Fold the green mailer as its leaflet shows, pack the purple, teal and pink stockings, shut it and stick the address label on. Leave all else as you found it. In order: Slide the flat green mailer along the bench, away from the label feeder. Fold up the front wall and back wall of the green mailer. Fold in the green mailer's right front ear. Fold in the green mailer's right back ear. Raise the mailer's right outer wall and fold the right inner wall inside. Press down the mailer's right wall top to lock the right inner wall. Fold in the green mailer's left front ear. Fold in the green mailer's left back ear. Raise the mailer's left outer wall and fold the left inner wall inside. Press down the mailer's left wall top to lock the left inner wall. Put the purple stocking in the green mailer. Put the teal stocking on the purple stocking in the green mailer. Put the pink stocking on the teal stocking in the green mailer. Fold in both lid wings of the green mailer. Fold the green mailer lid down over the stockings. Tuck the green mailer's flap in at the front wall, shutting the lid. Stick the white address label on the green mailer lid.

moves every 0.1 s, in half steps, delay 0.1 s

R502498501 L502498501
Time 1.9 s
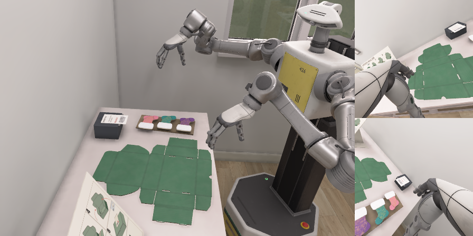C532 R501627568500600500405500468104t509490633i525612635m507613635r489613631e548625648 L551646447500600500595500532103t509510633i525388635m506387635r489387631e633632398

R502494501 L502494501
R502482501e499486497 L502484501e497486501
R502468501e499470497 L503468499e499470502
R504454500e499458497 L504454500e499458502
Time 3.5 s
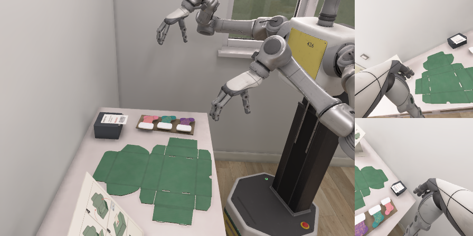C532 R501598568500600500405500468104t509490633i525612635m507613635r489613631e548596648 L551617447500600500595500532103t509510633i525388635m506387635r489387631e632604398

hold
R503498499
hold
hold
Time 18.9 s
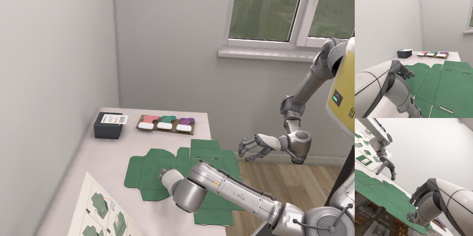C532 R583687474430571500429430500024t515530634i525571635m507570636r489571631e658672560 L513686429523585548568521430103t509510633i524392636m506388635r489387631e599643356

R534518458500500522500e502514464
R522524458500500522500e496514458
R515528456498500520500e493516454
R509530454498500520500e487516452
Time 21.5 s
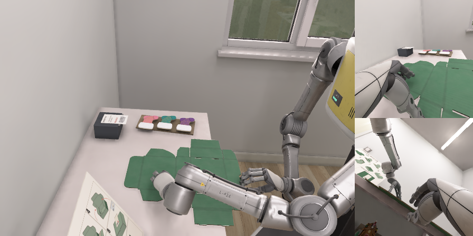C532 R577700444409542501458409500024t515530634i525571635m507570636r489571631e649680526 L507693432523585548568521430103t509510633i524392636m506388635r489387631e593643365

hold
L504512500
Rt501503500i500498500m500497500r500498500
Rt501506500i500495500m500494500r500495500
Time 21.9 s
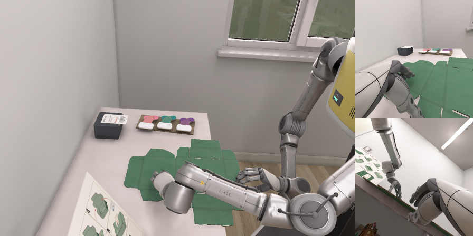C532 R574700445409542501458409500024t515530634i525571636m507570636r489571631e647679526 L507693432524585546569519430103t509510633i524392636m506388635r489387631e592642365

Rt501506500i500495500m500494500r500495500
Rt501505500i500494500m500494500r500495500
Rt501505500i500494500m500494500r500495500
Rt501505500i500494500m500494500r500495500
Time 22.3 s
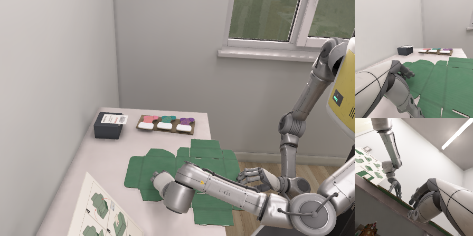C532 R574700445409542501458409500010t516537635i525564636m507563636r489565631e647679526 L507693432524585546569518430103t509510633i524392636m506388635r489387631e592642365

Rt501505500i500494500m500494500r500495500
Rt500503500i500494500m500499499r500495500 Lt500501500
Rt500505498i499497499m499497498r500493500
Rt501512496i499495497m499495497r500494500
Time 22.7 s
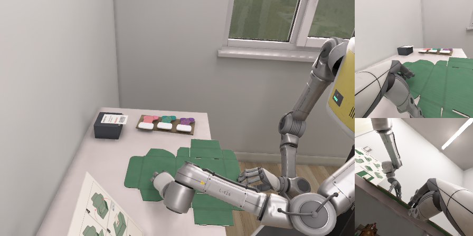C532 R574700445409542501458409500003t517539635i525559636m507559637r489559632e647679526 L507693432524585546569519430103t509510633i524392636m506388635r489387631e592642365

Rt502518493i498492495m499494497r500496499
R500500500t502517493i498491496r500496498
Rt502517494m500494498
Rt501516494
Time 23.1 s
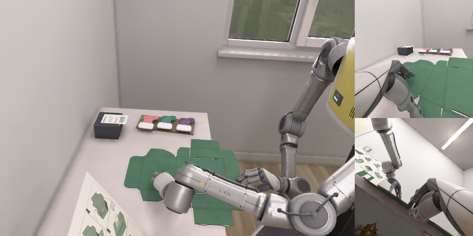C532 R574700445409542501458409500000t517542634i525558635m506559635r489556632e647679526 L507693432524585546569519430103t509510633i524392636m506388635r489387631e592642365

Rt501516494
Rt501516494m500494497 Lt500502500
Rt501516494
Rt501516494
Rt501516494
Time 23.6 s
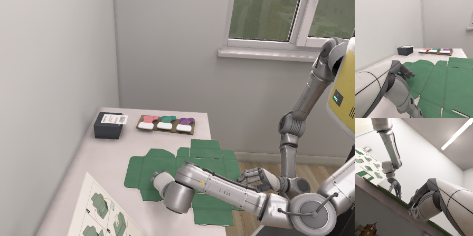C532 R574700445409542501458409500000t517541634i524558635m507559636r489556632e647679526 L507693432524585546569519430103t509510633i524392636m506388635r489387631e592642365

Rt501516494
Rt501516494
Rt501516494
Rt501516494i499493497
R500494500498500496500t500516494
R494458500498500482500t500516494
R486418500500500468500t500516494r500496498e508500520
R476398502500500462500t500516494i499494498e504500508
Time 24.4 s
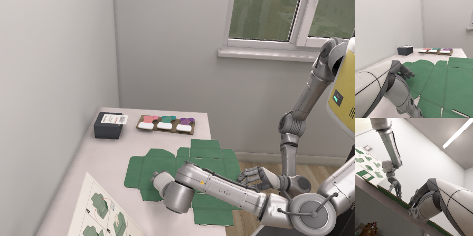C532 R573694444413549501451413501000t517542634i524557634m507557635r489556631e648679529 L507693432524585546569518430103t509510633i524392636m506388635r489387631e592642365

R466398500500500460500t500516494e500500484
R454402501498500462500t500517494m499496499r500497499e488500460
R442408501498502462500t500517494e469498442
R430416501500502462500t500517494e449490429
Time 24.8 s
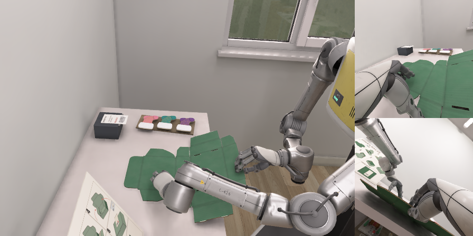C532 R567676445429570501430429501000t517541634i524556635m507557635r489555631e647680525 L507693432524585546569519430103t509510633i524392636m506388635r489387631e592642365

R422422501500500462500t500517494e431480419 Lt500502499
R416434501500500462500t500517494r500496498e403466431
R410446501500502462500t500516494e366446458
R402456501500502462500t499516494e358432476
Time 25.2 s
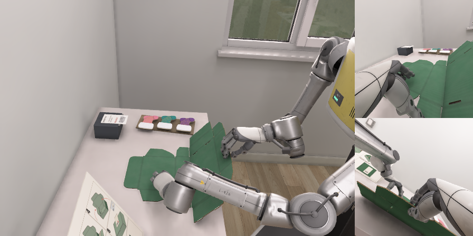C532 R550659445455589500411455501000t517542634i524556635m506557636r488556631e625672508 L507693432524585546569519430103t509510633i524392636m506388635r489387631e592642365

R396468501500502462500t499516494i499495498e366424486
R394482501500502462500t499516494e386422483 Lt500501499
R394494501500502462500t499515494e394416495 L502506496t500499500
R394508501500500462500t499515494e394406513 L482488470t501496501
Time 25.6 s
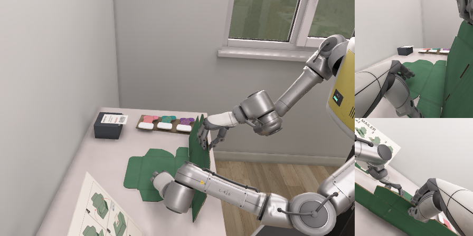C532 R530653445483598500402483501000t517542634i524556635m506557635r488557632e599655505 L507693432524585546568519430103t509511632i524392636m506388635r489387631e592642365

R392520503500502462500t498515494e398398521 L463466440t501494502
R396532505500502460500t498515495e410392517 L467454416t500498501
R402542503500502462500t498514495e424390501 L489460404t500502500
R412552505500504464500t498514496e444400471 L507466402504498500500t499504500
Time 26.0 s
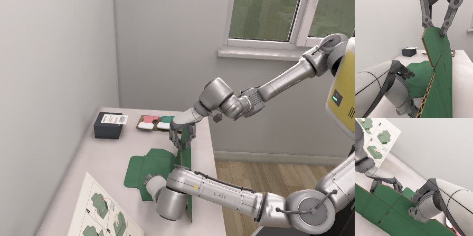C532 R511655445509600501400509500000t517543633i524557635m506557636r488557632e583638508 L501688421523585547569520430100t509506634i524392636m506388635r489387631e589637363

R424556505498504468500t497514496m500496498r501494497e461410446 L515472406504492496500t500501500i501497499m500502500r500502500
R474522506498504490500t497513495i499493497e486466484 L523476430508484494500
R536480508500504520500t497513495i499492497m500495497e508532546 L534484460512478490500
R576460511500502536500t497513495e515554588 L542488486514474488500i500497499
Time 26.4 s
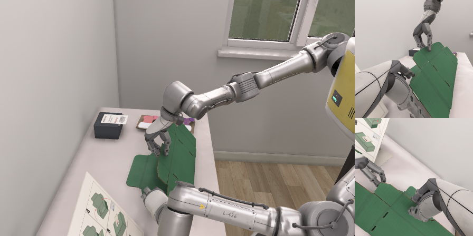C532 R497662444530595500405530500000t517544634i525559635m506557636r489557632e574621502 L502682402522583552573521435102t509509633i525392636m506389635r489388631e595635351

R596460511500502540500t497513495e513536596 L542490500514470488500
R602472507500502540500t497513495e517534578 L540496504514468488500
R604484503502502538500t496513495r500496498e527544552 L540500506516468486500
R604496501502502538500t496512495i498491497m500496498e532550534 L540502510516468486500e560520469
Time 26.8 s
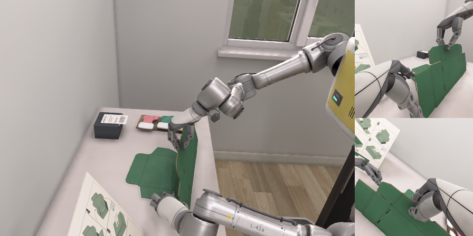C532 R517653445498600499400498500000t517544633i525559635m506557635r489555631e580633523 L512680401515574565589519458101t509508633i525393636m506389635r489389631e613642339

R606506503500502538500t496512495e540556526 L540498510516468488500e560514471
R606516505500502538500t496513495e548562517 L542498512516470488500
R606526505502502538500t496513495r500498499 L544498514516470486500
R602538503502502538500t496514495 L534498512514476490500
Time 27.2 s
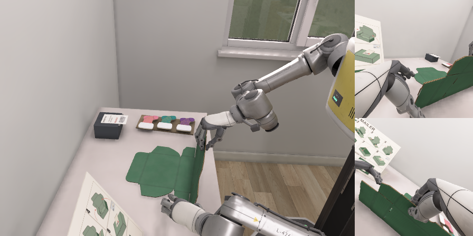C532 R538654445470595500405470501000t517543633i524558635m506557635r489555630e589646527 L519680403506565576597513481101t509508633i525393636m506389635r489389631e627644333

R598550503500502538500t496514495e544548513 L518498506508488496500
R592562503500500538500t496514495i499493497e558556511
R584572503500500538500t496514495r500499499e588576507 L500498504500500500500
R576580501500502540500t496515495m500497499e612586507
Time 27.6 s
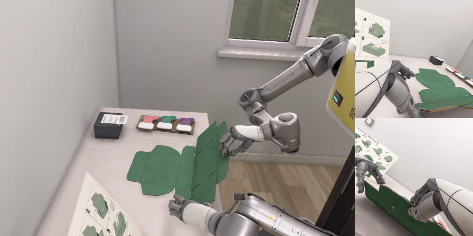C532 R555662445447585500415447501000t517542634i524558635m506556635r489554630e597654529 L523680404502561579599510490101t509508633i525393636m506390635r489389631e630646332

R572588501500500540500t496515495e618578509
R564594501500500540500t496515495r500501500
R552602501500500540500t495515494r500501501
R538606502500498540500t495515494i499492497r500502501
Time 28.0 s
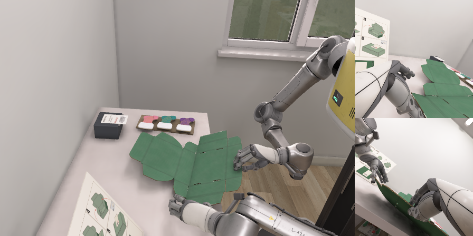C532 R568679444425566502434425502000t517542634i524558635m507557635r489554629e619669531 L523680404502561579599511490101t509509633i525393636m506390635r489389631e630646332

R526606502500498538500t495515494e550526477
R518582502500498528500t495515494i499493497r500499500e544522476
R510540502500498512500t495515494
Rt495515494
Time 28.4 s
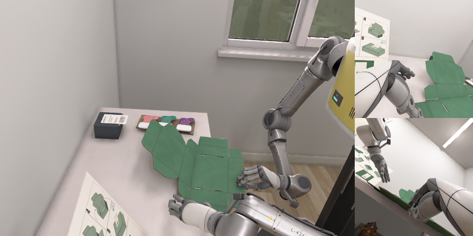C532 R573699444410543502457410501000t517542634i525557635m507557635r489556630e629674526 L522680404502561579599510490101t509509633i525393636m506390635r489389631e630646333

Rt495515494i499494498
Rt495516494r500498499
Rt495516494
R502496502t495516494
R504496506500496498500t495515494
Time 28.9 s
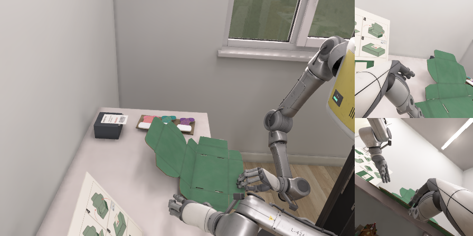C532 R574700444409542501458409500000t517541634i525558635m507558635r489556630e629674526 L523680404502561579599510490101t509509633i525393636m506390635r489389631e630646333

R506498516500488498500t495515494
R508498524500480498500t495515494
R508498528498478500500t495515495
R506500522498484500500t495515495
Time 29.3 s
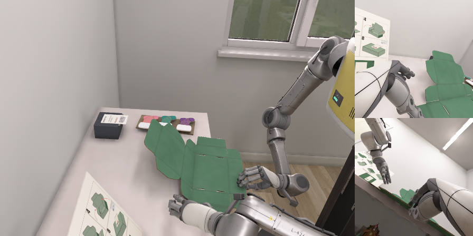C532 R575699447410542493458409496000t517541634i525558635m507558635r489555630e626672535 L523680404502561579599510490101t509509633i525393636m506390635r489389631e630646333

R504500512500492498500t495515495m500497499
Rt495515494
Rt495515494 L502498500
Rt494515494r500498499
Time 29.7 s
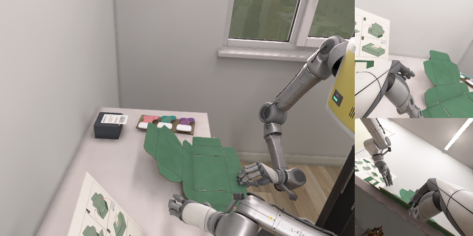C532 R575699449410542488458409494000t517542634i525558635m507558635r489556630e626671538 L522680404502561579599510490101t509509633i525393636m506390635r489389631e630646332

Rt496525489i498488495m499493497r500496498 L504508518498498498500
Rt500538479i496480490m499489494r500494497 L509524546498496496500
Rt500539478 L511538568498496494500
Rt500539479m499488495 L513542576498496494500
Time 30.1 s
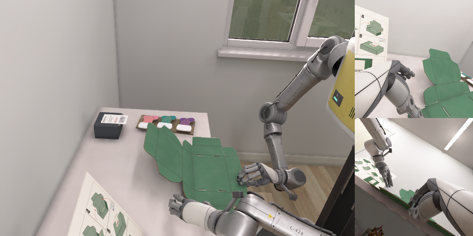C532 R575699449410542488458409494000t517542634i525557635m507558635r489555630e626671538 L523682408501562579599509491101t509509633i525393636m506390635r489389631e630648335

Rt500538479i496480490 L513538570498496496500t500501500i500496499m500498500r500499500
Rt499538479 L511530562496498498500
Rt499538479i496480490m500488494 L509522554496502500500i500496499r500499500
Rt499538479i494481491 L509514548498506504500
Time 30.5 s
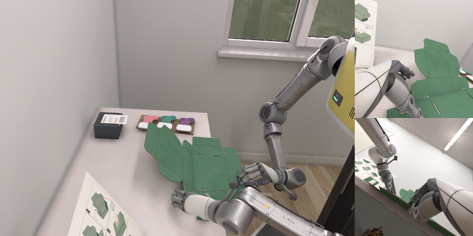C532 R575699449410542488459409494000t517543634i526557635m506557636r488555630e625671538 L525691422502563578600505493103t509510633i525390636m506388635r489388631e630657345

Rt499538478i495481490 L508510544498508510500
Rt499538479 L508510542496510518500
Rt499538479m498489494 L508508532496510518500t501495501i500502500m500503500r500504500
Rt499538479i496480490m498488494r501494497 L508504514498508512500t501491501i500505500m500507500r500507500
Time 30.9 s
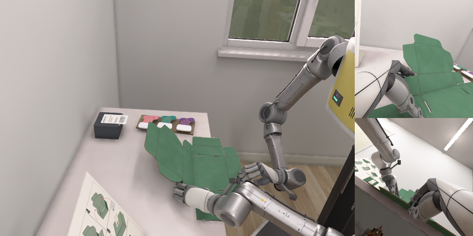C532 R575699449410541488459409494000t517543633i525557635m508558636r488555630e626671538 L526694432502565576598512487103t509510633i524389635m506388635r489388631e629661350

Rt499538479 L510506506498506508500i501507500m500510500r500509500
Rt499538479r500494497 L510508504498504508500t501493501i501499499m500505500r500505500
Rt499538479 L510508504498504510500t501493501i501493498m500505500r500504500
Rt499538479 L510508506500506510500t501493501
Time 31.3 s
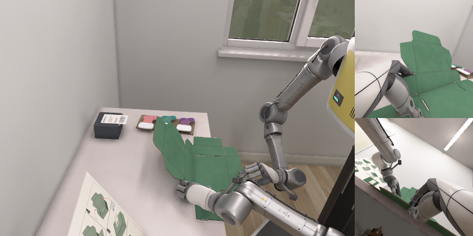C532 R576699449410541488459409494000t517543633i524557635m507558635r489555630e625671538 L528693433502566575597517482093t509506633i524397637m506397635r489397631e629659349

R500502502t499538479 L508508506500506512500
Rt499538479 L508508506498504512500t500491501i501504501r500501500
Rt499538479 L510510506498506512500t501473501i501515503m500506500
Rt499538479 L510510506498508512500t502456497i500525503m500512499
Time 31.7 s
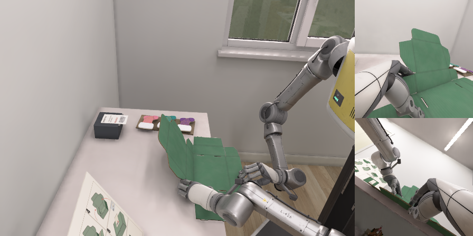C532 R576699449410541488459409494000t517543633i524557635m507558635r488555629e625671538 L530693433502567574596520479090t510502634i523391636m506399635r489399631e629658347

Rt498538479 L508508506498506512500t502456494i499526502m500512499
Rt498538479 L510500504498506512500t501469491i499521499m500516498r500501500
Rt498538479i496481490 L512496502498506510500t496527502i502493497m501498501r500509500
Rt498538479 L512498502498506508500i502489495
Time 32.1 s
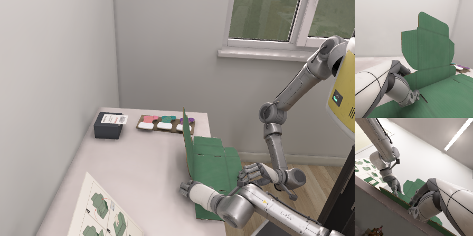C532 R575699449410542488459409494000t517543633i524557635m507558635r488555629e626671538 L531694434501568573593527474023t518455629i523417638m506415634r489399631e629657345

Rt498538479i496481491 L508498502500504506500i502489495m500492501
Rt498538479i495482491 Lt497516500
Rt498538479i496481491 Lt498515500i501498499
R500498502500500500500t498537480i499480490r501493497 L502498502t497517500
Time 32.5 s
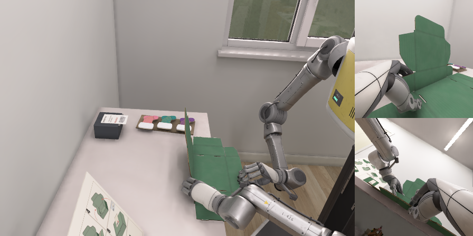C532 R576699449410542488459409494000t517543633i521557635m507558635r488555629e626671538 L532694434500569573591530472057t514480634i525405633m506408635r489408631e629655343

Rt498537479i500479489 Lt497518500i501501501
Rt498537479i499480490 Lt497517499i501501502
R502500500t498538479i498481491 Lt497516499i501502502
Rt498538479i497482491 L504504500t498516499
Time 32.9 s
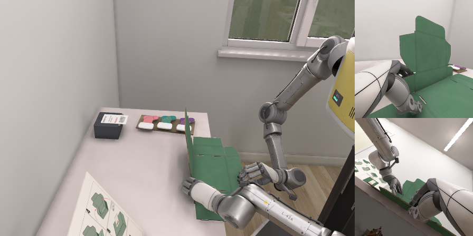C532 R575699449410541488460409494000t517543633i524556634m507557635r489555629e625671538 L532693434500568573591530472063t513486634i525406634m506408635r489408631e629655343

Rt497538480 Lt498515499i500502501
Rt497537479i499480490r499493496
R500502500t497537480 L506508500t498514499i500502501
R500504502498500496500t497537480i498481491r500493496 L508510500498502502500t498514499i500502500
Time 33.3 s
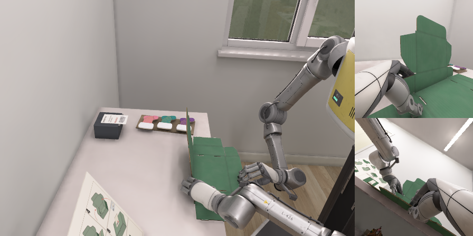C532 R576699449410541488460409494000t517543633i523557635m507557635r489555629e625671538 L532693434500568573591530472065t512490634i525407636m506408635r489408631e628655343

Rt497538480
Rt497538479i497482491
Rt497538479i496484492r500494497
Rt497538479
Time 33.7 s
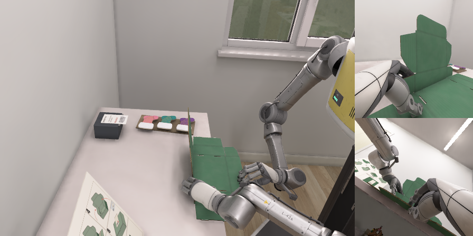C532 R576699449410541488459409494000t517543633i527556635m507557635r489555629e626671538 L532693434500568573591531471064t512489634i525408635m506408635r489408631e628655343

Rt497538479i493486493 L506512502t498514498
Rt497538479i492487494 L506522502
Rt497538480i494484493r500493496 L506530500t498513498
Rt497537480i497481491 L504530500t498511499
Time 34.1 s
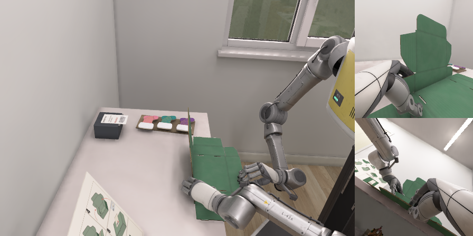C532 R576699449410541488459409494000t517543633i524557635m507558635r489555629e626671537 L532693434500568573591530471064t512488632i525408635m506408635r489408631e628655343

Rt497537480i495482491 Lt498511499
Rt497537480 Lt498510500
Rt497537480i494483492 L502524500498500504500
Rt497538479i491486494m498489495r501494497 L502524500i499503500
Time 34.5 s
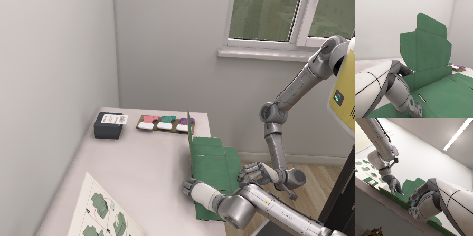C532 R576699449410541487459409495000t517542634i531556634m507557635r488554629e625671538 L532694434501569573591529471063t513487631i525407635m506408635r489408631e628655343

Rt497538479i491486493
Rt497538479i493483491
R496494500502506486500t497537480i496481491m500488494r500494497 L502526500
R494484500502516474500t497537480i497481491 L502528500i500503500
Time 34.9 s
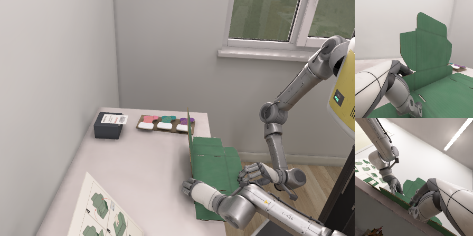C532 R576699449410542488458409494000t517543633i525557635m505558636r490555629e625671537 L532694434501569573592529472062t513487631i524408635m506408635r489408631e628655344

R494478498502522466500t497537480 L502528500498502506500
R492476498502524466500t497537480 L502528500498504508500
R490474500500516466500t497537479e512508486 L502526502500506510500
R486474502500508466500t497538479e500500496 L502526502500506512500i501504500
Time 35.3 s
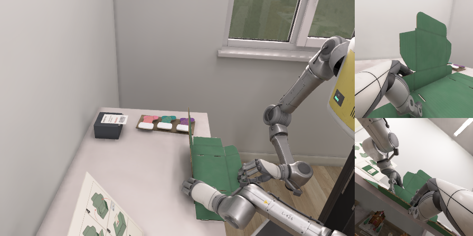C532 R574695449423564501436423501000t517543633i523556634m506557636r489555629e630674535 L533694434501569573591530470062t513486631i524408635m506408635r489408631e627654343

R482474502500504466500t496538479e494498502
R480474504498502468500t496538479i498484492 L500528500498504508500
R476476504498502468500t496539479m500490495 L500528500
R472480504500502468500t496539479
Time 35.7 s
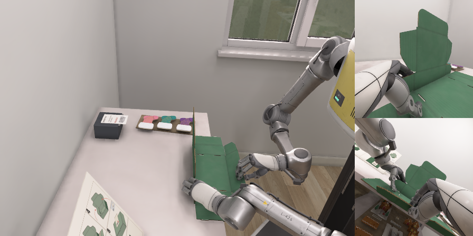C532 R572691449441581501419441502000t517542634i523555634m506556635r489555629e629673535 L533694434501569573590531469061t513486630i525409635m506408635r489408631e626653342

R470482502500502468500t496538479
R470482502500502468500t496533483i499486493m499492495e480494486
R478488502500502478500t497515495i500494498m499497499r500498499 Li500502500
R486492502t500499500i499500500m500501500r500500499
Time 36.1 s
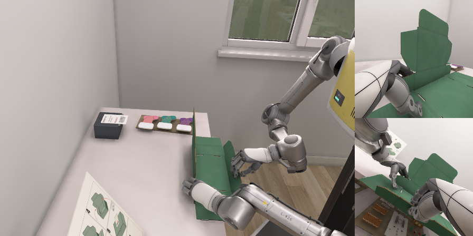C532 R568689449458591501409458502000t517542634i524555634m507556635r490556629e626672533 L533694434501569573590531469061t513486630i525409635m506408635r489408631e626653342

Ri498501500r500501500
Ri499501500m500501500
R494500500500500500500t500502499i500502500m500502500r500502501
Rt500502499i500503500m500503500r500503500
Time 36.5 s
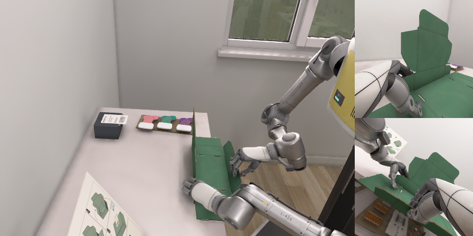C532 R568689449460591501409460502005t516536635i523556634m507557635r490557629e626672532 L533694434501569573590531469061t513486630i525409635m506408635r489408631e626653342

Rt500499499i500507501m500507500r500507501 Li500501501
Rt500497499i501511501m500511500r500511501
Rt499494499i502513501m500512500r500512502
Rt499494498i502510500m500509500r499511501 Li501502500
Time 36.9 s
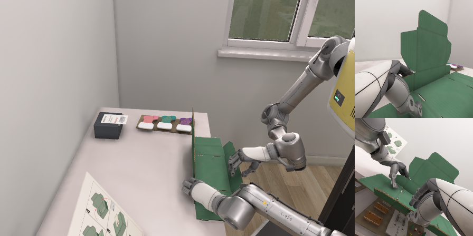C532 R568689449460591501409460502024t515528635i524568635m507569635r490568630e625672532 L533694434501569573590531469061t513486630i525408636m506408635r489408631e626653342

R496498502r499506501 Li501502499
hold
hold
Rt501503500
